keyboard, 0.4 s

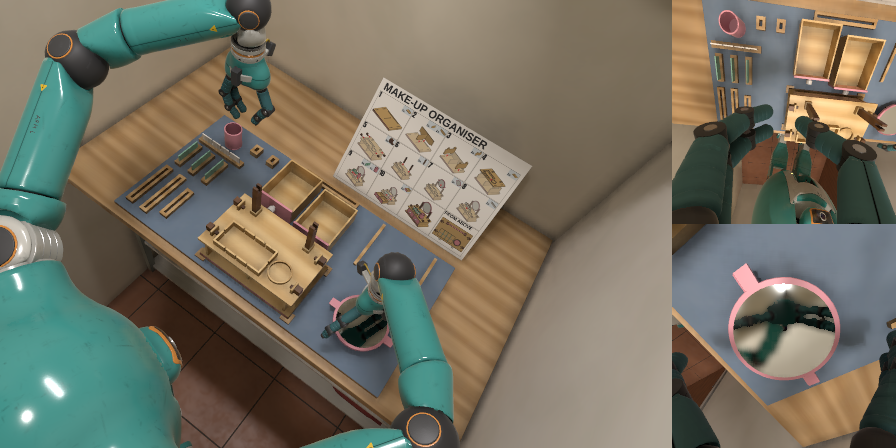R 233 953 363, -1 100 0, 88 1 47, 126, tips 0 -100 127, 12 100 131, -12 100 131. L -59 698 685, 0 100 -1, 86 -1 -51, 22, tips 0 20 145, 12 -19 147, -12 -19 146. Base. Camera 1020, 15 84 53, 98 -17 0

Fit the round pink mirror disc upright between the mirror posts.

R> f5 w1 thumb 0 12 10 index 0 -15 9 middle 0 -13 8
